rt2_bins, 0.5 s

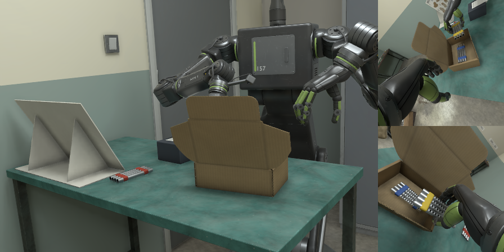R 481 -79 135, 1 -1 -100, 100 3 1, 52, tips 15 13 124, 21 79 125, 5 80 125, -12 79 122, -27 76 109. L 546 235 212, 0 0 -100, -33 95 0, 60, tips 15 -9 124, 21 -84 125, 4 -84 125, -12 -85 122, -28 -87 110. Base. Camera 1534 388 399, -87 -46 -19, -46 89 -6

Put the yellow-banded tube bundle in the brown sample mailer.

0 133 146 124 130 130 121 157 128 128 128 128 128 128 128 128 128 128 128 128 128 128 128 127 128 128 128 128 128 95 128 128 128 128 128 128 128 128 128 128 128 128 128 128 128 128 128 128
